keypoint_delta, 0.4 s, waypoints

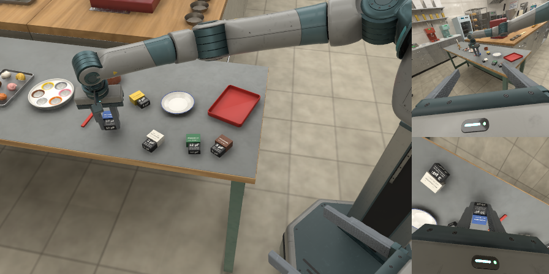R -310 796 778, -2 98 18, -99 0 -10, 37. L 164 544 268, -61 25 76, 79 4 62, 128. Camera 843, 0 74 67, 100 0 0

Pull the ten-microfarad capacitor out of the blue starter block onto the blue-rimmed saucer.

R534475492504499484525500513 L488517559493514496500515487
